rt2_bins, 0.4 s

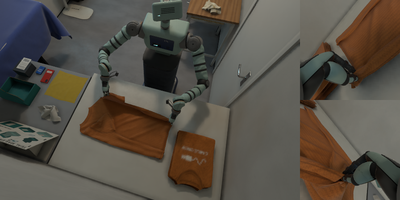R 588 -266 162, 17 4 -98, 97 18 17, 0, tips 12 32 105, 18 40 105, 4 41 105. L 605 233 56, -8 0 -100, -100 -1 8, 0, tips 13 -31 105, 19 -42 105, 2 -40 105. Base. Camera 1042 201 1315, -40 -12 -91, -31 95 1

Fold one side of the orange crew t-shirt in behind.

0 144 128 142 129 122 132 253 128 128 128 128 128 128 128 128 128 134 128 132 129 131 126 255 128 128 128 128 128 128 128 128 128 128 128 128
